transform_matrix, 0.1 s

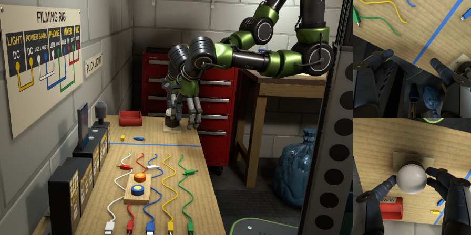R 487 127 866, 0 0 -100, -59 81 -1, 55, tips 0 -37 146, 12 35 146, -12 35 146. L 377 312 908, 0 0 -100, 73 -68 0, 72, tips 0 45 146, 12 -44 147, -12 -44 147. Camera 89 1283 1232, 30 -91 -30, -94 -33 5
right matrix: -0.806 -0.592 0.003 0.487 -0.592 0.806 -0.005 0.127 0.000 -0.006 -1.000 0.866; gripper: 0.055; thumb: 0.000 -0.037 0.146; index: 0.012 0.035 0.146; middle: -0.012 0.035 0.146
left matrix: 0.683 0.730 0.001 0.377 0.730 -0.683 -0.001 0.312 0.000 0.001 -1.000 0.908; gripper: 0.072; thumb: 0.000 0.045 0.146; index: 0.012 -0.044 0.147; middle: -0.012 -0.044 0.147

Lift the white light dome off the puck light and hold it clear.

right matrix: -0.785 -0.620 0.003 0.487 -0.620 0.785 0.003 0.127 -0.004 0.001 -1.000 0.865; gripper: 0.048; thumb: 0.000 -0.037 0.145; index: 0.012 0.030 0.146; middle: -0.012 0.031 0.146
left thumb: 0.000 0.045 0.145
